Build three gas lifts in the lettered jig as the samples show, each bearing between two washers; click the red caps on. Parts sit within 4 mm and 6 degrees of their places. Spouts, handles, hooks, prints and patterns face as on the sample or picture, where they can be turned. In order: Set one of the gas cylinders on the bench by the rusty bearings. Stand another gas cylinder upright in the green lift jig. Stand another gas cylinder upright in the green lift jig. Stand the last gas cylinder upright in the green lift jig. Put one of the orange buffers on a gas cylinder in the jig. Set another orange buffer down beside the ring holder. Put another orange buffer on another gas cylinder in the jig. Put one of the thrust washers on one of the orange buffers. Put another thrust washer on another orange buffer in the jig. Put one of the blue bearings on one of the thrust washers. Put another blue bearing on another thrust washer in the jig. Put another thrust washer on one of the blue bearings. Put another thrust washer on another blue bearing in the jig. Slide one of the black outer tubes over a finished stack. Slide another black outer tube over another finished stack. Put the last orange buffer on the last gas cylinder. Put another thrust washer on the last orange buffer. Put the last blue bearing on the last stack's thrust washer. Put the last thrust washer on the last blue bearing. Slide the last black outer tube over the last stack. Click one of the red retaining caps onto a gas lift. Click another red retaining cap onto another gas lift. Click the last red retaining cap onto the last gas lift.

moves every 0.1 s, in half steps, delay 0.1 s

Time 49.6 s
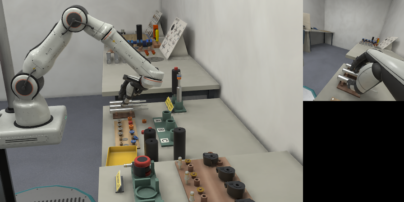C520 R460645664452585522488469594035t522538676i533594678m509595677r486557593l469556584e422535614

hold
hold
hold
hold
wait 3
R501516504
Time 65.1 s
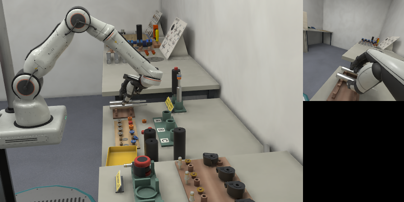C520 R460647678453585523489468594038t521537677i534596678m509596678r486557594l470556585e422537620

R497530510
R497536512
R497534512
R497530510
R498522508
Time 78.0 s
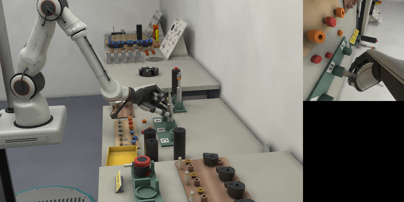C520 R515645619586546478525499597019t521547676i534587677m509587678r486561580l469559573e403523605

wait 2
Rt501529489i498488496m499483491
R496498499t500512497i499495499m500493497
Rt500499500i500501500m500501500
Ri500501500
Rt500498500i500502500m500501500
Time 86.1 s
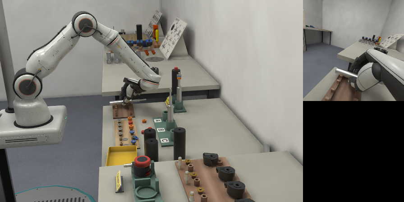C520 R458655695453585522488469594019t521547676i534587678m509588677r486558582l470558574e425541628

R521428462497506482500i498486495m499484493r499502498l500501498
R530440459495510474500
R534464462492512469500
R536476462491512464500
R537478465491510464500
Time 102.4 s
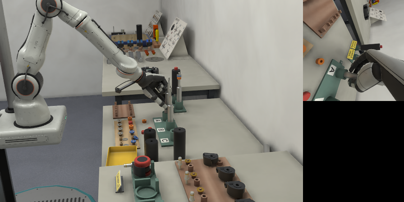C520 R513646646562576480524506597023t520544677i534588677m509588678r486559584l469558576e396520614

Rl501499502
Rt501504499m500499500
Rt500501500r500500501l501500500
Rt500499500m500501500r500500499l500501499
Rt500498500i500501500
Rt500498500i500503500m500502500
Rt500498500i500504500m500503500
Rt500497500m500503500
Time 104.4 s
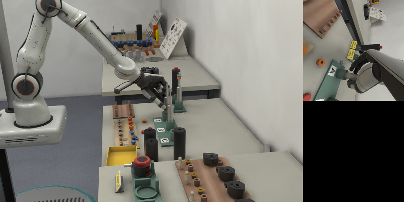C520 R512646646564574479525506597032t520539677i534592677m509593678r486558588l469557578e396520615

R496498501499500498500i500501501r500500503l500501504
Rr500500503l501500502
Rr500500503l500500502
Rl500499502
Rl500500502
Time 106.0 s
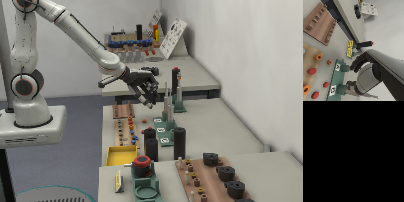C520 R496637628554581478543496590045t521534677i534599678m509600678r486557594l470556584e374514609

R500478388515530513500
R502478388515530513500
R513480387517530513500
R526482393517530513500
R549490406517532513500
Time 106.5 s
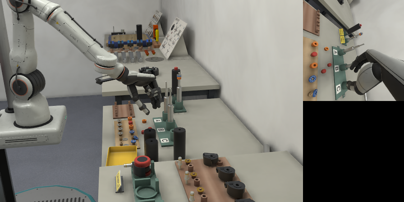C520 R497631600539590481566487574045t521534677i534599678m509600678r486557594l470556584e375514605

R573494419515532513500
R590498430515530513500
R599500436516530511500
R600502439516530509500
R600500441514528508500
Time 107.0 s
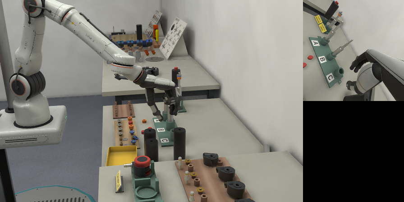C520 R518631580523597488585486551045t521534677i534599678m509600678r486557594l470556584e397521596

R600500441514528508500
R597500442514528508500
R595500444515528506500
R587500448515526506500
R565500460509520505500
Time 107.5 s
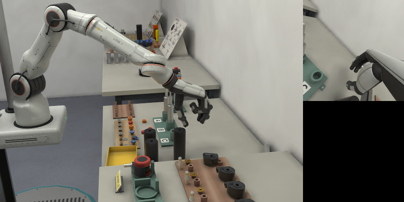C520 R543632565511599499596490526045t521534677i534599678m509600678r486557594l470556584e418536587

R543498473506514502500
R522498488
hold
hold
hold
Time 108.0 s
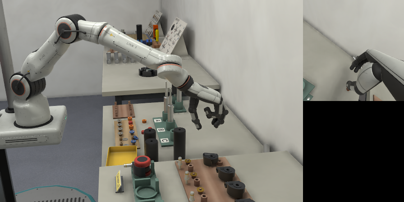C520 R551632561509600503598491518045t521534677i534599678m509600678r486557594l470556584e423541585

hold
hold
R499496502
hold
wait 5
B504500500
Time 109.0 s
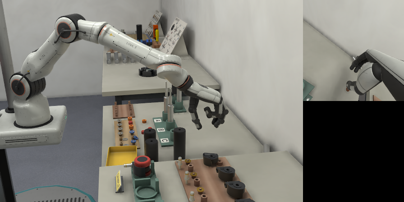C520 R551632561509600502598491518045t521534677i534599678m509600678r486557594l470556584e423541585

B516500500
B532500500
B545500500
B549500500
B546500500
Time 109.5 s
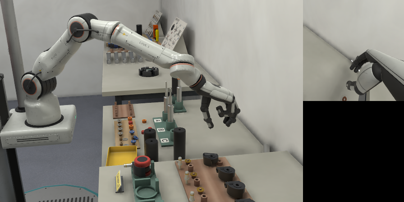C520 R569633563509600502598490518045t521534677i534599678m509600678r486557594l470556584e440541587

B535500501
B519500501
hold
hold
hold
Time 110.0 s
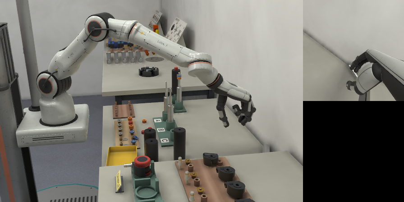C520 R578632564509600502598491518045t521534677i534599678m509600678r486557594l470556584e449540589

hold
hold
hold
hold
Rt513487500i496493500m497510500r500497502l500499495
Rt511470500i497486496m497513502r499501508
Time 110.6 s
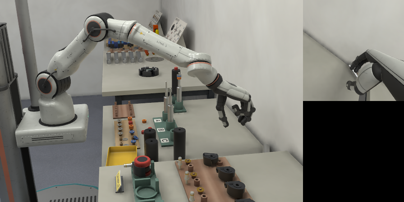C520 R578632565509600502598491518045t521533677i534599678m509600678r486557594l470555584e450541589

Rt510474502i499485496m498515503l501499495
Rt510474499i501485495m499515502r498501508l501499497
Rt510479498i500486495m500515502r498502508
Rt510477496i499486494m500516501r498502508
Rt510481495i498487494m500516500r499503508
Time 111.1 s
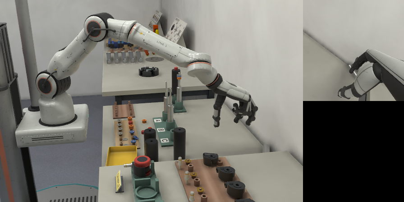C520 R578632565509600502598491518086t540493676i531575672m506624681r484557606l470554578e450541589

Rt512482493i498487493m500516499r500504508
Rt514483491i498488492m500515498r500504508
Rt514487492i498488492m500514498r500504508
Rt515493493i498488491m500512497r500505508
Rt514498495i499490492r501505508
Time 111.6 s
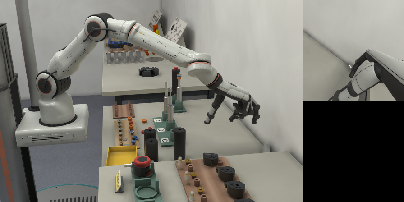C520 R578632565509600502598491518114t560467666i528555660m506649679r483563619l470554578e450541589

Rt514498495i499493494r501506508
Rt510500496i500496495r500506508
Rt511500496i500498496r500507508
R498498501t512498494i500499496r501507507
Ri500499496r500508507
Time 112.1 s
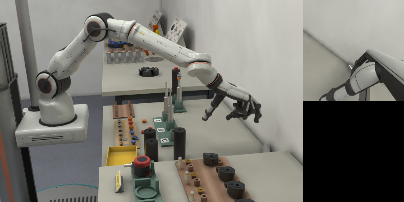C520 R578632565509600502598491518112t580467659i527546650m506654678r484573633l470554578e450541589

Rt512501495i500499496r500508507
Rt513502494i500498496r499509507
Rt513502494i500498496r500509506
Rt513501493i499499496r500510506
Rt511501494i499499496r500510505
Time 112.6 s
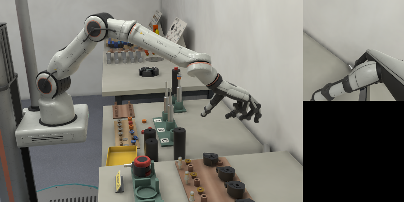C520 R578632565509600502598491518108t600470651i527543644m506654678r484587643l470554578e450541589

Rt513500491i500499496r500510505
Rt514499488i500499496r499511505
Rt513497488i500499496r499511504
Rt511499489i500500496r500509504
Rt508501493i500500496r500506503
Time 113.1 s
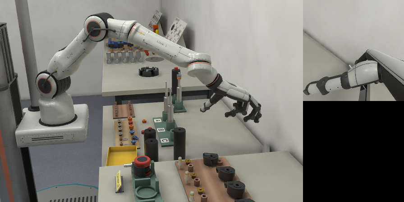C520 R578632565509600502598491518103t621474638i526542637m506654678r483604651l470554578e450541589

Rt509502492i500500496r500504503
Rt507502494i500500496r500503503
Rt509503492i500500496r500503503
Rt509504491i500500496r500503503
Rt510504490i500500495r500503503
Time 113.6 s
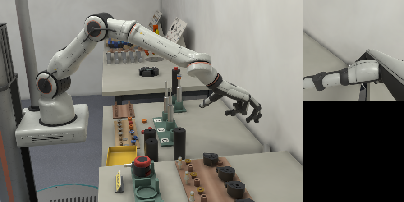C520 R578632565509600502598491518099t635478626i527542630m506654678r483610657l470554578e450541589

Rt509504490i500500496r500503503
Rt507503492i500500496r500503503
R501502496t508504490i500500496r500504503
R510510488501502498500t507503491i500500496r500504503
R521524477500506494500t507504491i500500496r500504502
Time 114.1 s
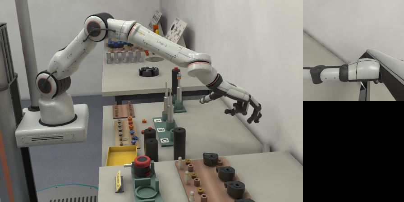C520 R579633564509600502598490518093t649484610i527542623m506654678r483616661l470554578e451542588

R533538466500508492500t507505489i500501496r500504502
R539548459501508490500t508506487i500501496r500504502
R542558456501508490500t509507484i500501496r500504502l501500500
R537560465501508490500t511510478i500501496r500504502
R524556480t510510478i500501496r500504502
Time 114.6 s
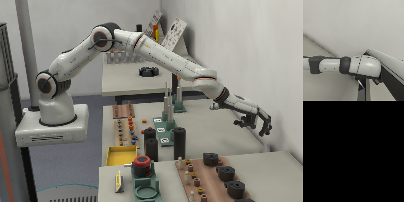C520 R589646554516599502598484511084t661493590i527543617m506654678r483622665l471554578e459554582

R513546491499502496500t508510479i500501496r500504502l501501500
R507534496t506510482i500501496r500504502
R504528499t504508487i501501496r500504502
R502524501t503506491i501501496r500504502l501500500
R499518502t502504491i500502496r500504501l501500500
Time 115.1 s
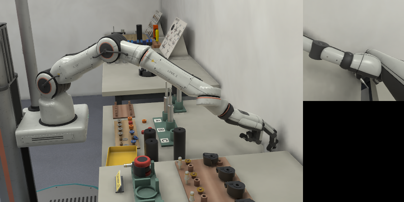C520 R592657552518598502598482510070t673509560i527545610m506654678r483629668l473555578e462561581

R500504500t501503492i500502497r500505501
Ri500502497r500505501l501501500
Ri500502497r500504501
Ri500502496r500504501
R498500501r500504501l501501500
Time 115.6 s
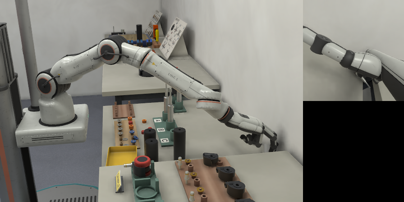C520 R593659552518598502598482510068t675513551i527548604m506654678r483637670l474556578e462561581

R498506501i501502497r500504501
R498510501i501502497r500504501
R499510502i501502497r500505501l501500500
R499508502i500502497r500505500
R498508501i500502497r500505500l501500500
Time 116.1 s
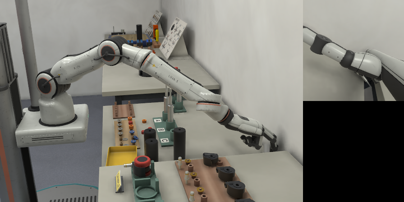C520 R593662552518598502598482510069t675513551i528551599m506654678r483645672l476556578e463563580

R498508501i500502497r499505500
R498508499i500502497r499504500l501501500
R500508500i500503497r500504500
R498508499i500503497r500504500
R498508501r500504500
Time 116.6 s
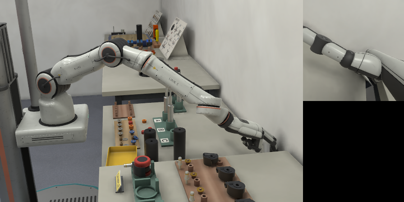C520 R593664552518598502598482510071t675513551i528556594m506654678r482652672l476556577e463564580

R498504501i501503498
Ri501503498
Ri501503498
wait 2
R496498501
R491500502
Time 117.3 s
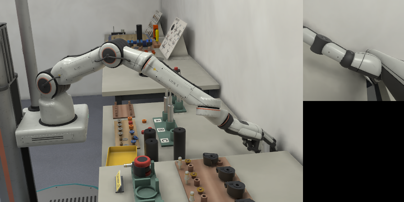C520 R593665552518598502598482510073t675513551i529560591m506654678r482654672l476556577e463564580

R489500503
R488498505m499500500
R486498504m499499500
R486496504
R486498504m500498501
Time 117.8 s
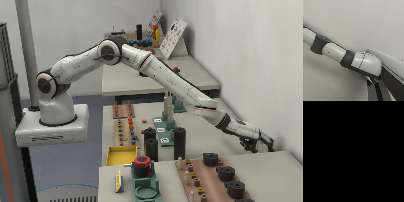C520 R590666552518598502598481510073t675513551i529560591m505654677r482654672l476556577e462561580

R487498503
R487498503m501499501
R489496503m502499500
R488496505m502500499
R487498503m500500499
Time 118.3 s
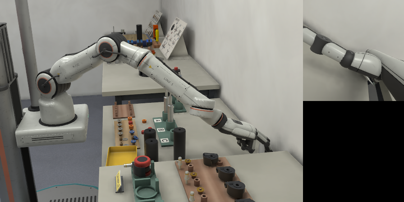C520 R587665553518598502598482510073t675513551i529560591m507653678r482654672l476556577e461559581

R487496503499498502500m499501500
R487496503m499501500
R487496503
R487498503
R487498503499498502500
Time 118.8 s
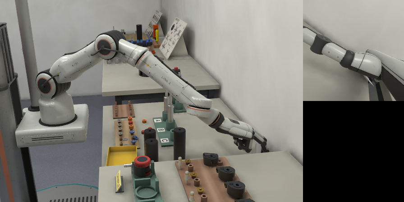C520 R584665554518598502598482511073t675513551i529560591m506654677r482654672l476556577e459556581

R489498503
R489496503
R486496504
R486496504
R487498503499498502500
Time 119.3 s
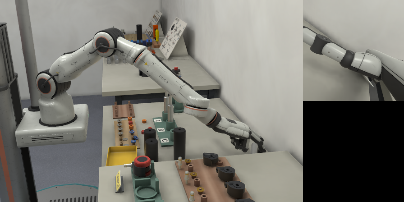C520 R581665554517599502598483511073t675513551i529560591m506654677r482654672l476556577e458554581

R487498503
R487496503
R489496503
R489496503501500502500
R486498504501498502500
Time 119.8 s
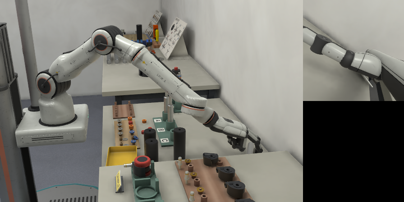C520 R578665555515599502598484512073t675513551i529560591m506654677r482654672l476556577e456552582

R486498504499498502500
R487498503
R487496503
R487496503499498502500
R487496503
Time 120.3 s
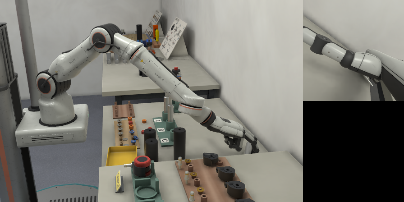C520 R574665555514599502598486514073t675513551i529560591m506654677r482654672l476556577e455550582

R489498503
R486498504
R486498504
R487496503499498502500
R489496503
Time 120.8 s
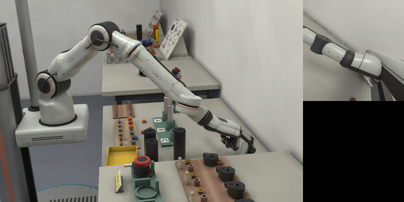C520 R571664556513599502598486515073t675513551i529560591m506654677r482654672l476556577e454548582

R487498503
R487498503
R487496503499498502500
R487496503
R487496503
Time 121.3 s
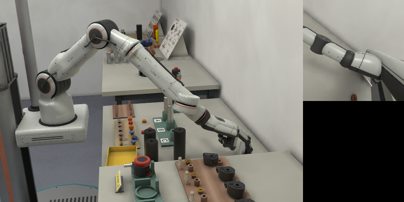C520 R568664557512599501598488516073t675513551i529560591m506654677r482654672l476556577e452546583

R487498503
R489498503499500502500
R489498503501498502500
R487496503
R485496502
